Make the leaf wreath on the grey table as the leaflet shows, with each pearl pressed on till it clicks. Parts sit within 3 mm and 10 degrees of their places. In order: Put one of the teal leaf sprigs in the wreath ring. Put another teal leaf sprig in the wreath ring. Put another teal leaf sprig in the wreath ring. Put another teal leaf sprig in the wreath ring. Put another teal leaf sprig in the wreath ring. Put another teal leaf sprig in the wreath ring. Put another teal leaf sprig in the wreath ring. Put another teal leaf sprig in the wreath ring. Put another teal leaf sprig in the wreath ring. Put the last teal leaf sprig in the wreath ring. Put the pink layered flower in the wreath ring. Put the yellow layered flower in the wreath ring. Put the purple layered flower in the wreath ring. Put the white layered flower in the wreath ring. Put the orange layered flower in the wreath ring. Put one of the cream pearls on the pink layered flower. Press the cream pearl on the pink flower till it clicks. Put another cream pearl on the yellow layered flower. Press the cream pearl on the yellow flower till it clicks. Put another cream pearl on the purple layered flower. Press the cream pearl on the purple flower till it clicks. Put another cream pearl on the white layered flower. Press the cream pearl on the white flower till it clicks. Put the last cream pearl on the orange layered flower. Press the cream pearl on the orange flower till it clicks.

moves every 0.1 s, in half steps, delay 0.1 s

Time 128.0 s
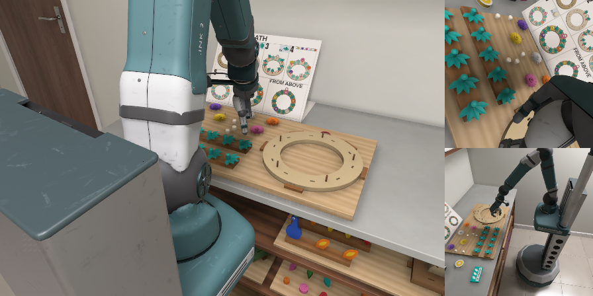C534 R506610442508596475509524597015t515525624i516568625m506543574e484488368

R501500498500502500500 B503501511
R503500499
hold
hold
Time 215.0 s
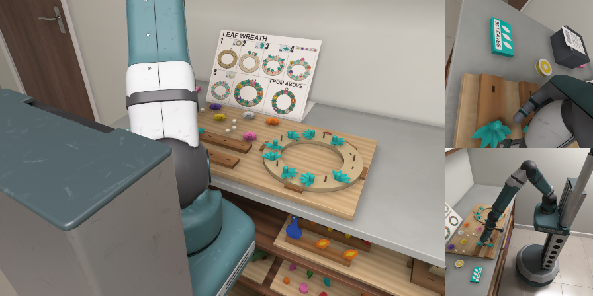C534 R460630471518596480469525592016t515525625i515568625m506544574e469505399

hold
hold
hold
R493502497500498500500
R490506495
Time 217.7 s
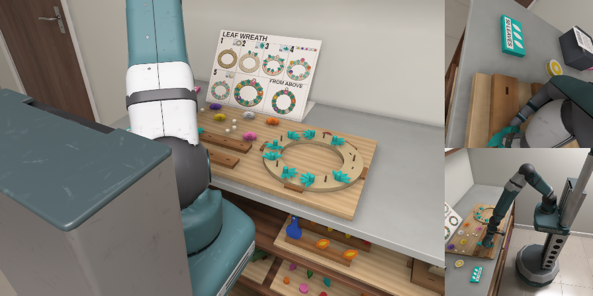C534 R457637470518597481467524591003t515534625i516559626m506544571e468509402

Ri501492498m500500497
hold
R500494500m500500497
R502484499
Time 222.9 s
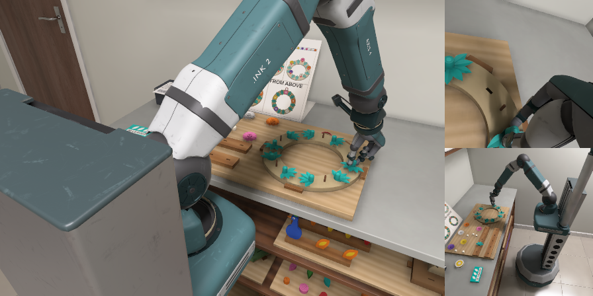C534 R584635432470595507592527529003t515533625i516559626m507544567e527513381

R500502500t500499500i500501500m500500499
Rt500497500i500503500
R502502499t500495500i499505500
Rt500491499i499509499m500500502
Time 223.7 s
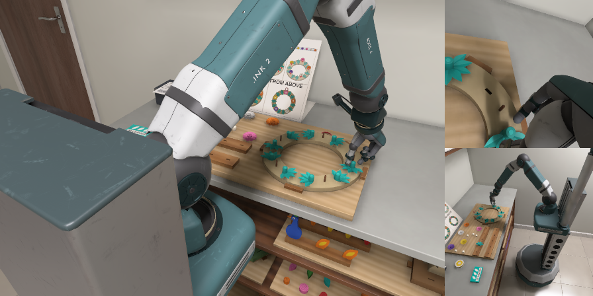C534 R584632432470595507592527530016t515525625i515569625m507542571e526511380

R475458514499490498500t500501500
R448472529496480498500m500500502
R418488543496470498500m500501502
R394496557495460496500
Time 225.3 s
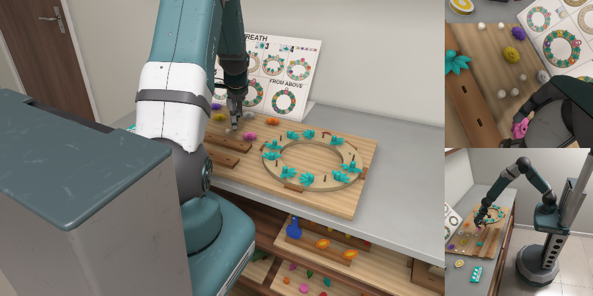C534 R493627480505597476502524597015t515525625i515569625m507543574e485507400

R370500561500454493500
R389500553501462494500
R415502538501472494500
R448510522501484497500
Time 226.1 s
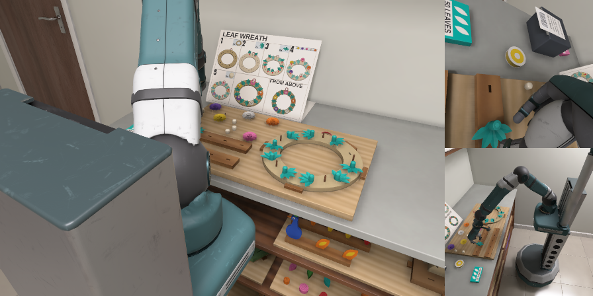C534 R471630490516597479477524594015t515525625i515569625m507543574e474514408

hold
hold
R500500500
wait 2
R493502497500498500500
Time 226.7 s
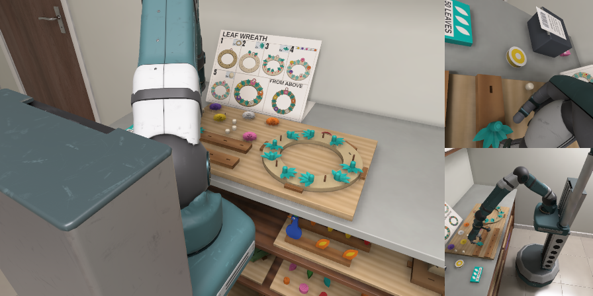C534 R471630490516597479477524594015t515525625i515569625m507543574e474515408

R486506497500496500500
R486510497
R489512498500498500500
R493514497
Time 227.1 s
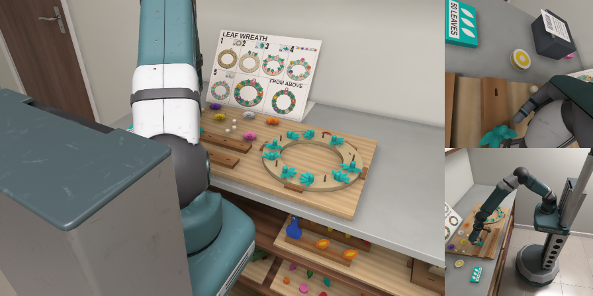C534 R468632490517596479475524594015t515525625i515569625m507543574e473515408

R497518499
R500520500
R500518500
R500514500
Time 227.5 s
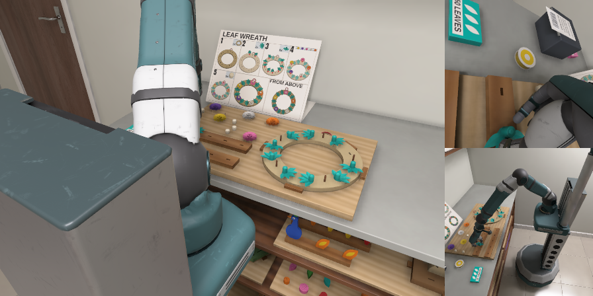C534 R468636490517596479475524594015t515525625i515569625m507543574e473517410

R500508500
hold
hold
Rt500506500i500497501
hold
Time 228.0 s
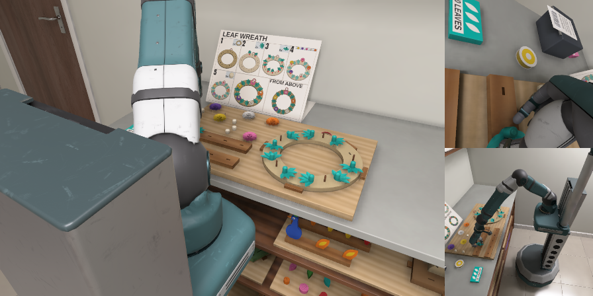C534 R468636490516597480475524594012t515528625i515567626m507543574e473518410

Rt500506499i500496500
Rt500506500i501493500
hold
Rt500499500i501495500
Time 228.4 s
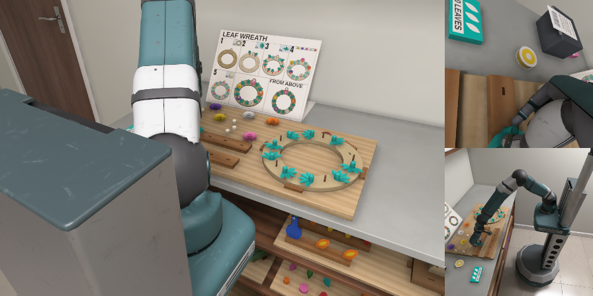C534 R468637490516597480475524594004t515533625i516561626m507543574e473518410

Ri501494500
Rt500505499i500496499
Rt501511498i501494498m500500497
hold
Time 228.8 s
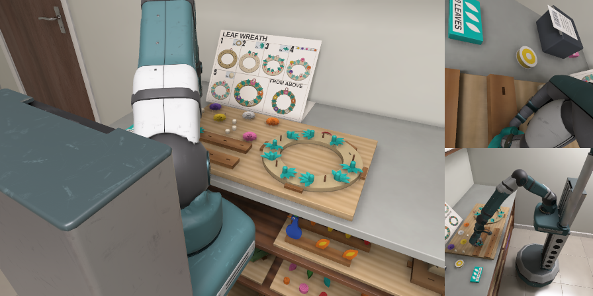C534 R468637490517597480475524594003t515533625i516559626m507544572e473518410

Ri501494498m500500497
Ri501493498m500500497
Rm500500497
hold
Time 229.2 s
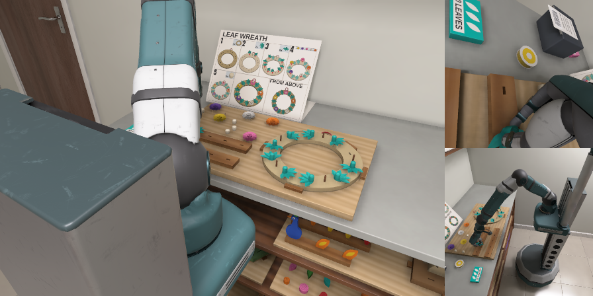C534 R468637490517596480475524594002t515534625i516559626m507544569e473518410

Rm500500497
R500498500
R500490500
R502474499m500501498
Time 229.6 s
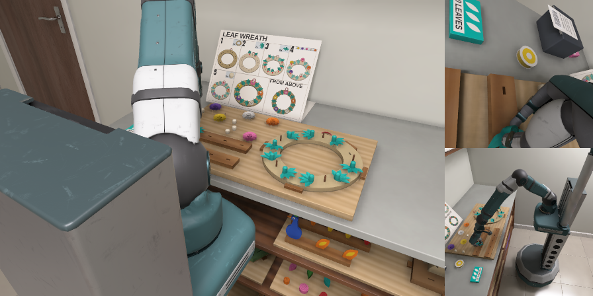C534 R468636490517596479475524594002t515534625i516559626m507544566e473517410

R503454501
R513448498498510504500
R530454495494526509500
R555468488490546514500
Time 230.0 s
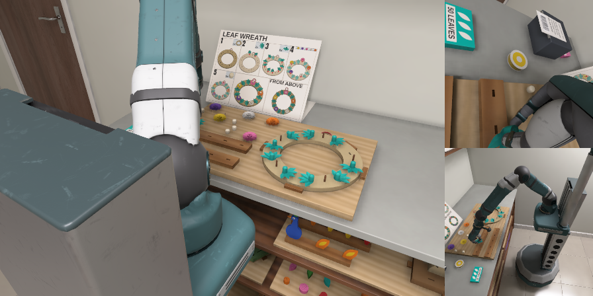C534 R471627489512597477483525595003t515534625i516559626m507545565e474512406

R580484484486566519500
R599496476484582523500
R608502472484588523500
R608502468485590521500
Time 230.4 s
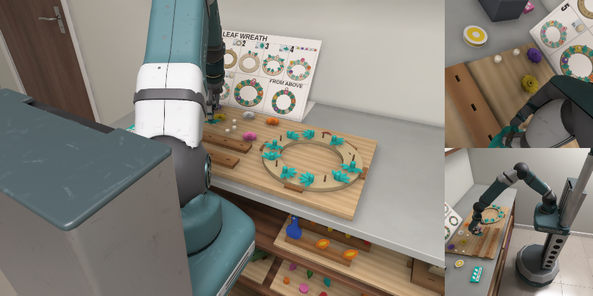C534 R491625483477592469537538585003t515534625i516559626m507545565e484511404

R609502465484592520500
R609502462484594520500
R605504460485592517500
R601504458485592514500
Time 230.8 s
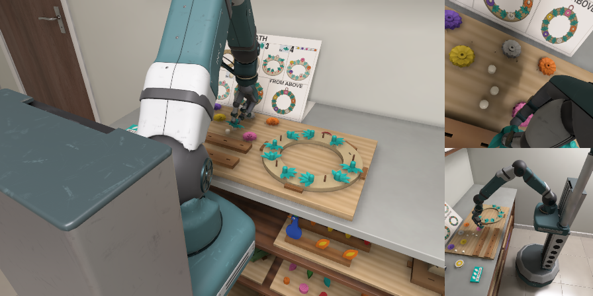C534 R509625477451585483573551546003t515534625i516559626m507545565e495512402

R599504457484592513500
R596502457484590513500
R593502456485590510500
R590502458484590508500
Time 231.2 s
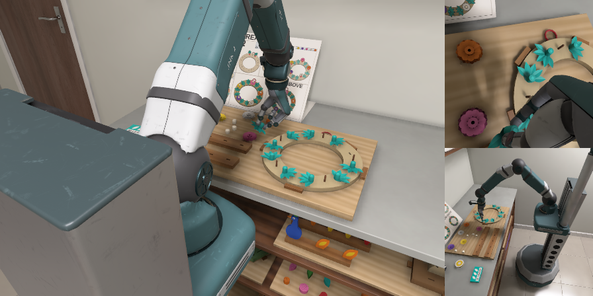C534 R529625469441580511579560486003t515534625i516559626m507545565e504513399

R585500459481590508500
R583500463480586506500
R580500465481586503500
R578498466479586501500
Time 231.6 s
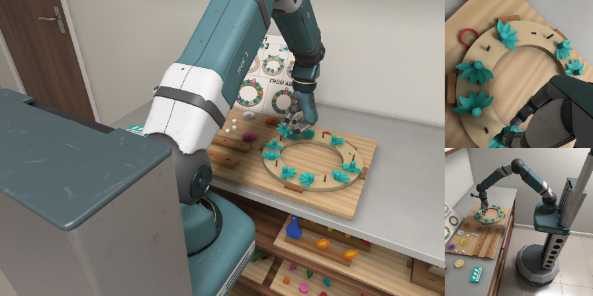C534 R550625460456582538544556430003t515534625i516559626m507545565e513516398

R577498469477584501500
R576498474476582499500
R576498477475580497500
R577496479473580496500
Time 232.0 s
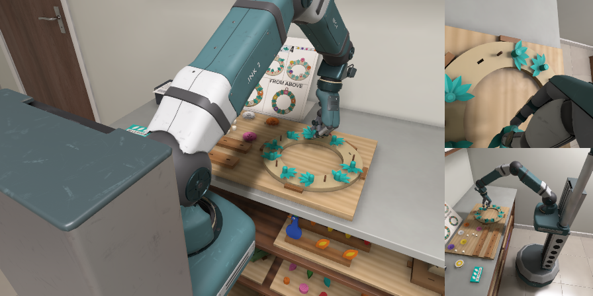C534 R565624455478588542500543410003t515534625i516559626m507545565e522524398

R578498480472578494500
R573500484472572494500
R566502488473564496500
R554510491478550495500
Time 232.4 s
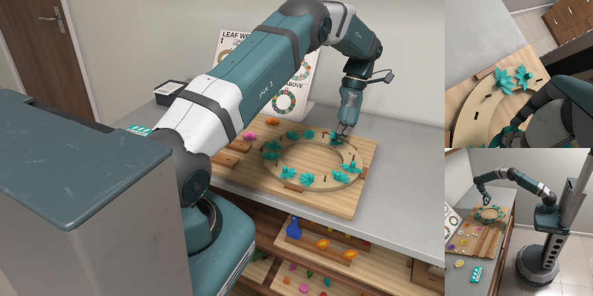C534 R584624450503596527450524417003t515534625i516559626m507545565e532541400

R533528495486530497500
R515534497493516497500
R504530502
R499518503
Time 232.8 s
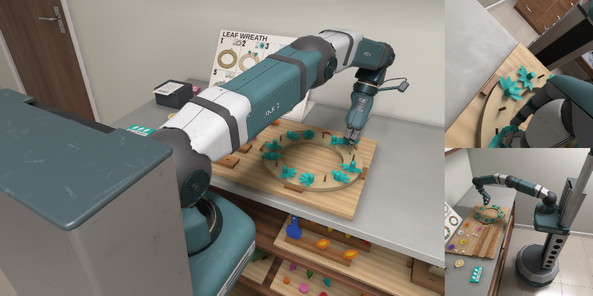C534 R587630449507597521441521422003t515534625i516559626m507545565e535554401

R499510503
R500506500
hold
hold
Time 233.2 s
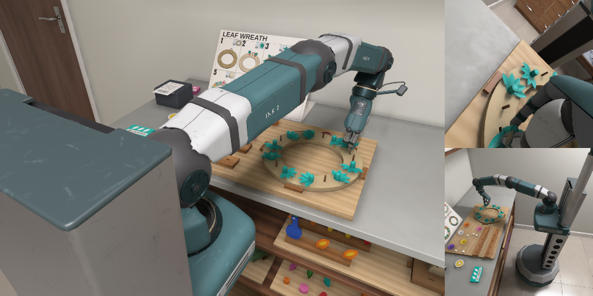C534 R587632449507597522441521422003t515534625i516559626m507545565e535555401

hold
R500504500500502500500
R500508500501504497500
R500512500
R499512498
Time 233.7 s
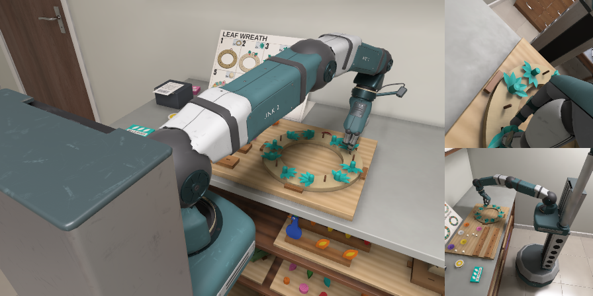C534 R587633449508597522440522423003t515534625i516559626m507545565e535554401

R500512500
R501510502
R501510502
R500508500
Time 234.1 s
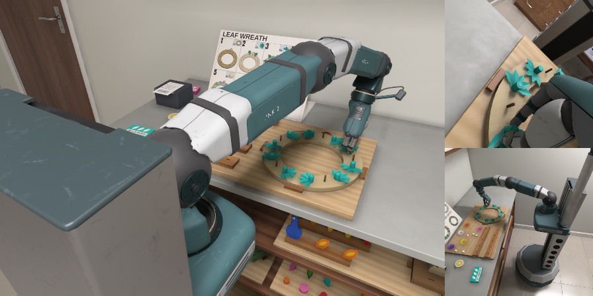C534 R587636449508597522440522423003t515534625i516559626m507545565e535556402

R500504500
hold
hold
Rt500504499i500496499
Rt499500500i500499500
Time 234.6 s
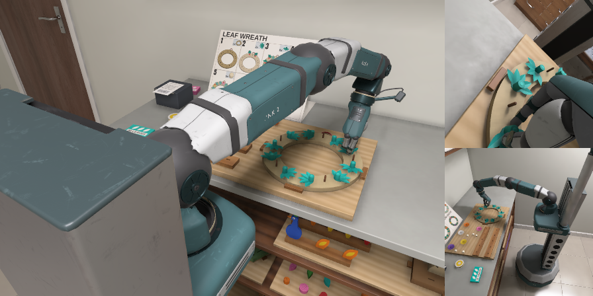C534 R587636449508597522440522423003t515534625i516560626m507545565e535556402

Rt500498500i500502500
Rt500496500i500504500
Rt500491499i499509499m500500502
hold
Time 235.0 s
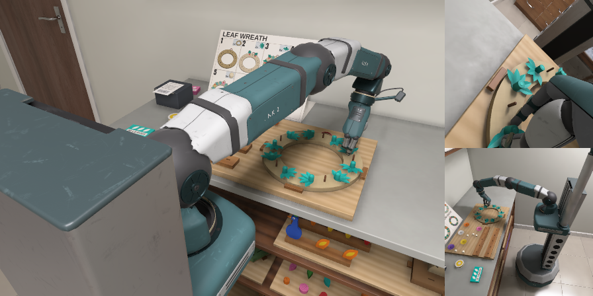C534 R587636449508597522440522423009t515530625i516564626m507545565e535556402

Rt500495500m500498505
Rt500499500m500498505
Ri500501500m499500503
Rm499500502
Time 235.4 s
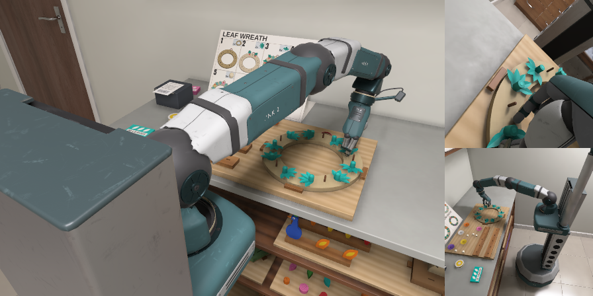C534 R587636449508597522440522423015t515525624i515569625m506543571e535556402

Rm500500502
R500502500m500500502
R500498500m500500502
R500490500m500500502
R500476500i500499500
R500460500m500501501
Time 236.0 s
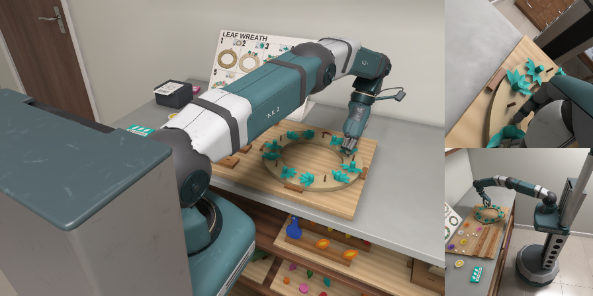C534 R587635449508597522440522423015t515525624i515569625m506543573e535555401

R500460500
R500470500
R500482500
hold
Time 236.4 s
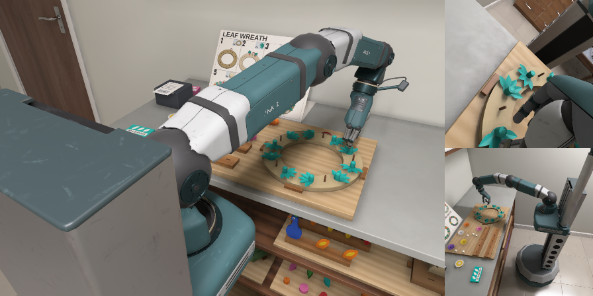C534 R587627449508597522440522423015t515525624i515568625m506544574e535551401

hold
hold
R493500500504492502500t500493500i500506500
R485502503510480501500t500486500i500514500
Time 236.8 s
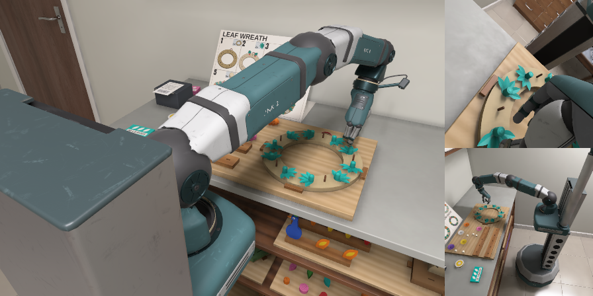C534 R587627450508597522441522423016t515525624i515568625m506544574e535550401

R470502510520460501500
R459502514527442501500
R452500517531430499500
R450502518532424498500
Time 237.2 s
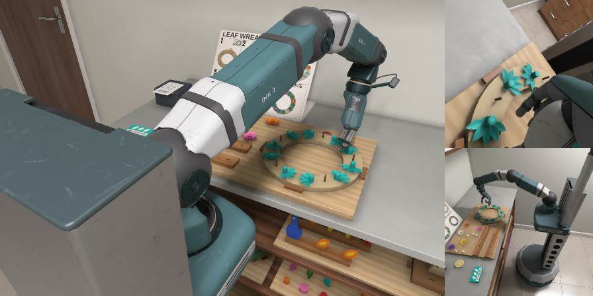C534 R580627453497592538468535412035t515512624i515582625m506544574e529533399

R448502522531420496500
R449502524529418493500
R447502525527418490500
R447502525524418489500
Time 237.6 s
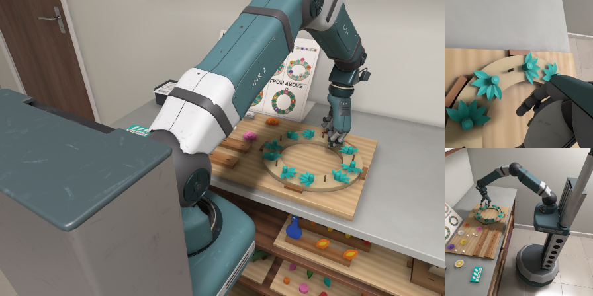C534 R568628458474583549522555419036t515511624i515582625m506544574e521521396

R448500527522416486500
R448500529521414484500
R446500530519414481500
R444500532516414477500
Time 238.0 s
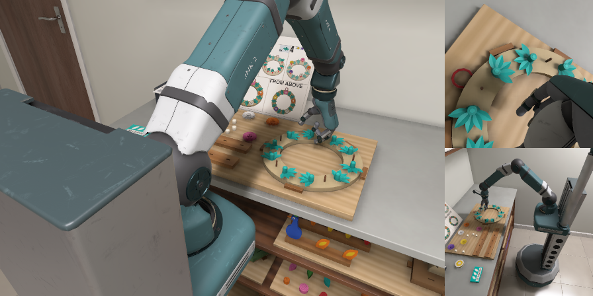C534 R556628464454580539568560458036t515511624i515582625m506544574e515515396

R442500533515414476500
R440500532513414472500
R438498533512414471500
R436498534513414468500
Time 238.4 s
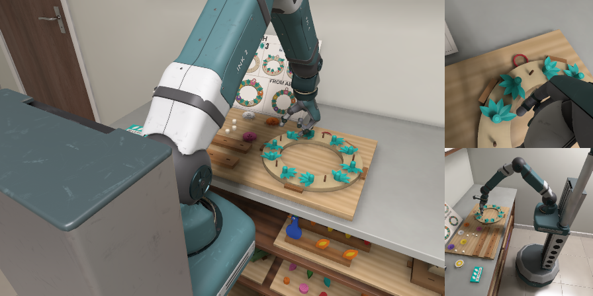C534 R543628470451586516587546516036t515511624i515582625m506544574e508512396

R435498533510414465500
R433498532509414463500
R431500530510416460500
R430500529510418457500
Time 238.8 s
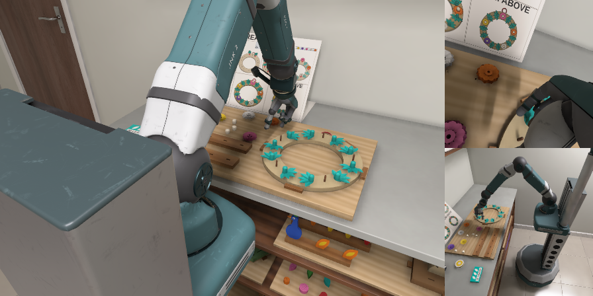C534 R531628476472596497568522570036t515511624i515582625m506544574e501509398

R433500525509426458500
R440504522509436463500
R458518516506456472500
R474532507504474483500
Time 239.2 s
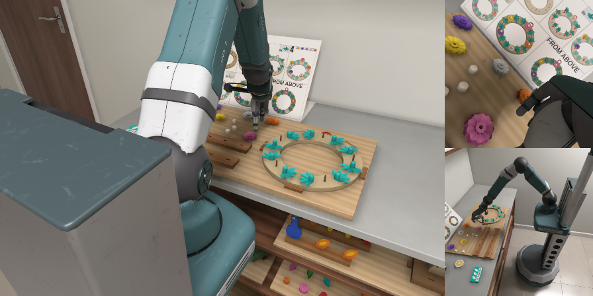C534 R520629481503600497528502596036t515511624i515582625m506544574e495509400

R486532504
R494524502
R498516501500500500500
R500508500
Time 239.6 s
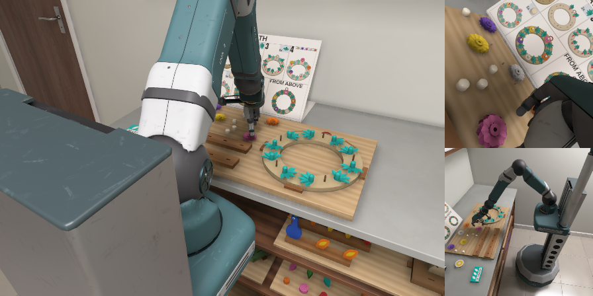C534 R518635481508600498520500598036t515511624i515582625m506544574e495512403

hold
R500502500
hold
R500500500
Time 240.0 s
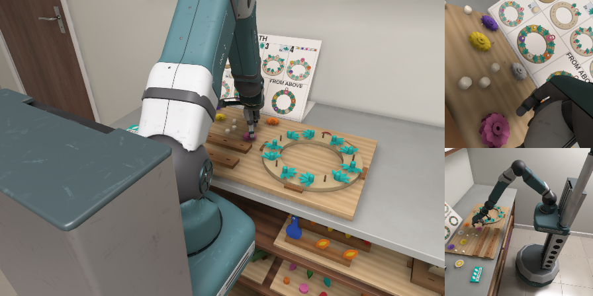C534 R518636481508600498520500598036t515511624i515582625m506544574e495512403

hold
hold
R494502502500498500500
R487506502
R485510503500498500500
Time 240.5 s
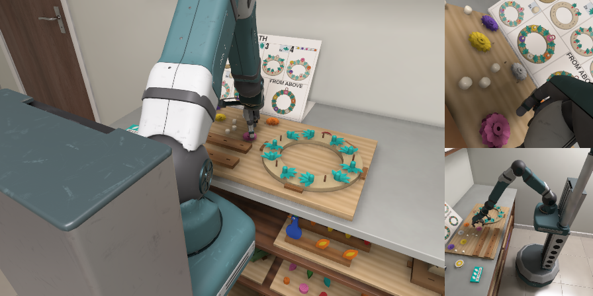C534 R517636482508600498519500598036t515511624i515582625m506544574e495513403

R487514502500498500500
R492516503
R497518499
R500514500
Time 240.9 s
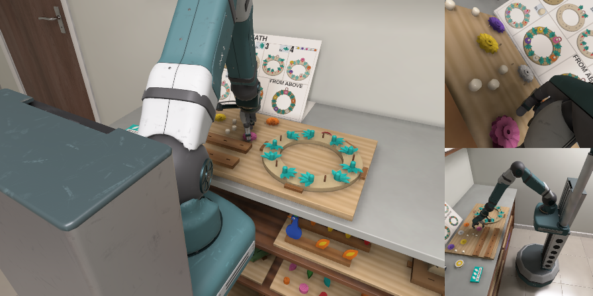C534 R515640482508600499518500598036t515511624i515582625m506544574e494515405

R500510500
hold
hold
R500500500
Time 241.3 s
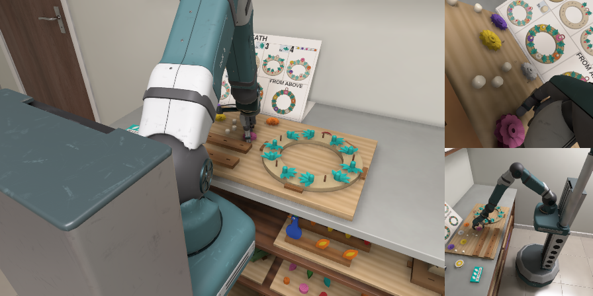C534 R515641482508600499518500598036t515511624i515582625m506544574e495515406

hold
Rt500506500i500495500
hold
Ri500495500
Rt500504500i500495500
Ri500499500
Ri500498500
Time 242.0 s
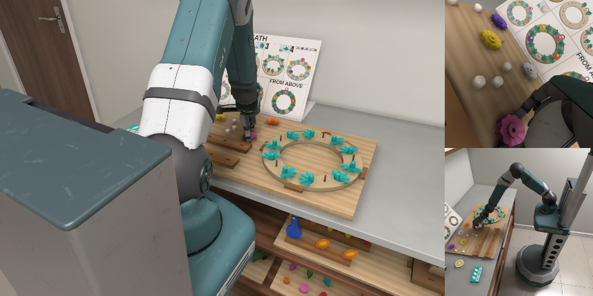C534 R515641482508600499518500598028t515517624i515577625m506544573e495516406

Rt501506499i501494499m500500497
hold
Rt500506499i500493499m500500497
Rm500500497
Rt500507499m500500497
Rm500500497
hold
